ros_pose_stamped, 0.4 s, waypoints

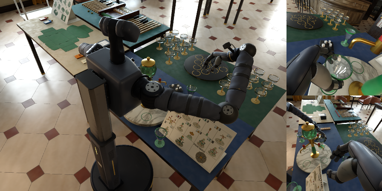R 431 -280 521, -42 27 -87, 54 84 0, 28, tips 15 25 124, 24 69 126, 7 68 125, -10 40 66, -21 39 60. L 438 179 143, -20 -75 -63, -97 25 0, 55, tips 15 -10 124, 24 -82 126, 6 -78 125, -10 -42 56, -22 -42 51. Base. Camera -445 -698 1193, 50 52 -70, 73 -68 2
right_pose: {position: {x: 0.4307, y: -0.2802, z: 0.5210}, orientation: {x: -0.270, y: -0.927, z: -0.071, w: 0.249}}
right_gripper: {position: 0.0280}
right_thumb: {thumb_x: 0.0147, thumb_y: 0.0255, thumb_z: 0.1243}
right_index: {index_x: 0.0236, index_y: 0.0688, index_z: 0.1258}
right_middle: {middle_x: 0.0068, middle_y: 0.0682, middle_z: 0.1252}
right_ring: {ring_x: -0.0096, ring_y: 0.0403, ring_z: 0.0655}
right_little: {little_x: -0.0214, little_y: 0.0389, little_z: 0.0599}
left_pose: {position: {x: 0.4381, y: 0.1785, z: 0.1428}, orientation: {x: 0.553, y: -0.713, z: 0.264, w: 0.342}}
left_gripper: {position: 0.0546}
left_thumb: {thumb_x: 0.0146, thumb_y: -0.0102, thumb_z: 0.1242}
left_index: {index_x: 0.0239, index_y: -0.0818, index_z: 0.1256}
left_middle: {middle_x: 0.0062, middle_y: -0.0778, middle_z: 0.1252}
left_ring: {ring_x: -0.0097, ring_y: -0.0423, ring_z: 0.0560}
left_little: {little_x: -0.0220, little_y: -0.0421, little_z: 0.0505}
base: {forward: 0.0000, left: 0.0000, turn_left: 0.000}

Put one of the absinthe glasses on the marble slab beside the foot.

right_pose: {position: {x: 0.4305, y: -0.2806, z: 0.5210}, orientation: {x: -0.270, y: -0.927, z: -0.071, w: 0.249}}
right_gripper: {position: 0.0282}
right_thumb: {thumb_x: 0.0146, thumb_y: 0.0256, thumb_z: 0.1243}
right_index: {index_x: 0.0242, index_y: 0.0688, index_z: 0.1258}
right_ring: {ring_x: -0.0096, ring_y: 0.0405, ring_z: 0.0650}
right_little: {little_x: -0.0212, little_y: 0.0389, little_z: 0.0600}
left_pose: {position: {x: 0.4372, y: 0.1750, z: 0.1417}, orientation: {x: 0.553, y: -0.713, z: 0.264, w: 0.341}}
left_gripper: {position: 0.0398}
left_thumb: {thumb_x: 0.0161, thumb_y: -0.0198, thumb_z: 0.1235}
left_index: {index_x: 0.0233, index_y: -0.0767, index_z: 0.1251}
left_middle: {middle_x: 0.0062, middle_y: -0.0735, middle_z: 0.1243}
left_ring: {ring_x: -0.0098, ring_y: -0.0424, ring_z: 0.0559}
left_little: {little_x: -0.0217, little_y: -0.0421, little_z: 0.0504}
